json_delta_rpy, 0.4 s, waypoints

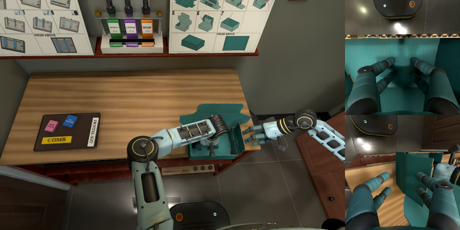R 434 -160 896, 0 57 -82, -1 82 57, 51, tips 19 -33 131, 19 33 131, -19 38 131, -19 -34 131. L 446 24 798, 0 0 -100, 5 100 0, 29, tips 19 23 131, 19 -23 131, -19 -23 131, -19 23 131. Base. Camera 170 249 1637, 47 -9 -88, -7 -100 6

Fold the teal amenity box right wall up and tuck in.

{"right": {"position": {"x": 1.8, "y": 40.4, "z": -7.3}, "rotation": {"roll": -0.3, "pitch": 0.3, "yaw": -1.3}, "grip": 0.47, "thumb": {"thumb_x": 0.0, "thumb_y": -0.7, "thumb_z": 0.0}, "index": {"index_x": 0.0, "index_y": 1.4, "index_z": 0.0}, "middle": {"middle_x": 0.0, "middle_y": 2.9, "middle_z": 0.0}, "ring": {"ring_x": 0.0, "ring_y": -1.3, "ring_z": 0.1}}, "left": {"position": {"x": -0.3, "y": 0.5, "z": -7.8}, "rotation": {"roll": 0.4, "pitch": -0.2, "yaw": 0.2}, "grip": 0.33, "thumb": {"thumb_x": -1.0, "thumb_y": 3.1, "thumb_z": 0.0}, "index": {"index_x": 0.0, "index_y": -4.6, "index_z": 1.1}, "middle": {"middle_x": 0.0, "middle_y": -3.6, "middle_z": 1.0}, "ring": {"ring_x": 0.0, "ring_y": -1.4, "ring_z": 0.9}}, "base": {"forward": 0.5, "left": 0.0, "turn_left": 0.0}}
